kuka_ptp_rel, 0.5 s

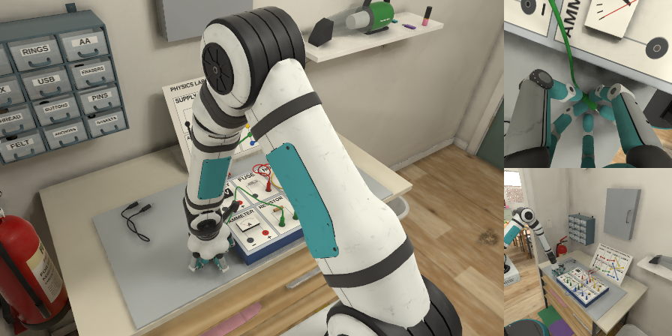R joints -8 41 122 -70 12 -70, 536 18 22, 25 -16 -96, -80 53 -29, 36, tips 0 -27 132, 15 -4 142, 15 21 133, -15 21 133, -8 -1 139. Torso joints 728. Base. Camera -35 255 811, 66 -41 -63, -52 -85 1

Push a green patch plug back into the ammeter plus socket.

PTP_REL {A1 -5.94, A2 1.15, A3 -1.49, A4 3.94, A5 1.77, A6 1.78}
GRIP(36.3)
SET_index({index_x -1.0, index_y 0.9, index_z 1.8})
SET_little({little_x -2.0, little_y -1.2, little_z 2.3})
